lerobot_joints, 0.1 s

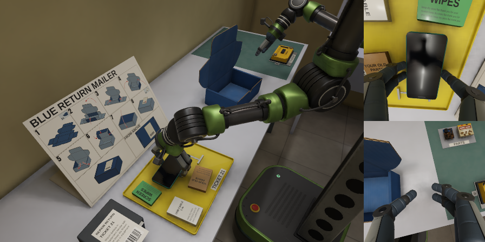R joints 7 -14 117 40 -87 73, 455 -189 155, 42 -3 -91, 7 -100 7, 30, tips 0 -24 146, 12 23 147, -12 23 146. L joints 54 -2 87 33 -59 128, 362 515 29, 0 -6 -100, 98 20 -1, 66, tips 0 41 145, 12 -42 146, -12 -42 147. Torso joints 707. Base. Camera 7 869 667, 50 -56 -66, -74 -67 1
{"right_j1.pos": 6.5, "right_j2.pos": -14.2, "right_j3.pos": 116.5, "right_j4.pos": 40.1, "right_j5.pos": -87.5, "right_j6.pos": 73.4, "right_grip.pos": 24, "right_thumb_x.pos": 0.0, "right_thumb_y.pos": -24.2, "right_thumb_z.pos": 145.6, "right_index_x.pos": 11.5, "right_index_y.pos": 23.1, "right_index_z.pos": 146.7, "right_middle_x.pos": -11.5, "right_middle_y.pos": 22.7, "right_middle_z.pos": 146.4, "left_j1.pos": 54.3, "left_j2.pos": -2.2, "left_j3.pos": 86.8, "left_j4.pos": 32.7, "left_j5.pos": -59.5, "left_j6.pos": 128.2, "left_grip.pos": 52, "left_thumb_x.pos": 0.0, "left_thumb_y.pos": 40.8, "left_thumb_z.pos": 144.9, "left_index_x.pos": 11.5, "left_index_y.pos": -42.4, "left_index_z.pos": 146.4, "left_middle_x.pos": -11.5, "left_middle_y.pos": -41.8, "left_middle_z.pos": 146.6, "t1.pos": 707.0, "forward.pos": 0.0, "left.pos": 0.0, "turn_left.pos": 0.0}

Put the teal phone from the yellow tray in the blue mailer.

{"right_j1.pos": 6.5, "right_j2.pos": -14.3, "right_j3.pos": 116.5, "right_j4.pos": 40.2, "right_j5.pos": -87.4, "right_j6.pos": 73.4, "right_grip.pos": 23, "right_thumb_x.pos": 0.0, "right_thumb_y.pos": -23.9, "right_thumb_z.pos": 145.5, "right_index_x.pos": 11.5, "right_index_y.pos": 23.0, "right_index_z.pos": 146.8, "right_middle_x.pos": -11.5, "right_middle_y.pos": 22.5, "right_middle_z.pos": 146.4, "left_j1.pos": 54.3, "left_j2.pos": -2.5, "left_j3.pos": 89.4, "left_j4.pos": 32.2, "left_j5.pos": -61.3, "left_j6.pos": 129.5, "left_grip.pos": 41, "left_thumb_x.pos": 0.0, "left_thumb_y.pos": 27.2, "left_thumb_z.pos": 143.1, "left_index_x.pos": 11.5, "left_index_y.pos": -32.4, "left_index_z.pos": 145.2, "left_middle_x.pos": -11.5, "left_middle_y.pos": -27.0, "left_middle_z.pos": 144.6, "t1.pos": 707.2, "forward.pos": 0.0, "left.pos": -0.1, "turn_left.pos": 0.0}
